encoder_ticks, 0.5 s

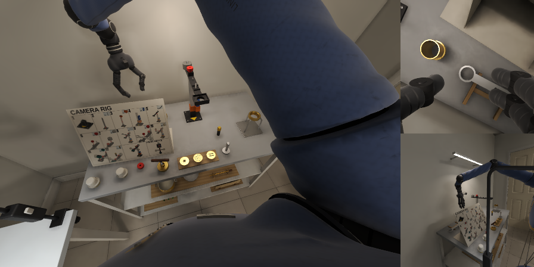R joints 121 -14 -133 66 -63 56 49, 821 192 241, -17 -8 -98, -45 89 0, 60, tips 0 -42 176, 15 40 178, -15 41 178. Torso joints 630. Base. Camera 131 -16 659, 61 -14 -78, -22 -98 0
3430,1894,531,2802,1336,2685,2610,60,0,-42,176,15,40,178,-15,41,178,630,0,0,2048

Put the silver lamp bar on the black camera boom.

3319,1858,607,2756,1316,2485,2178,60,0,-41,177,15,41,178,-15,42,178,630,0,0,2048
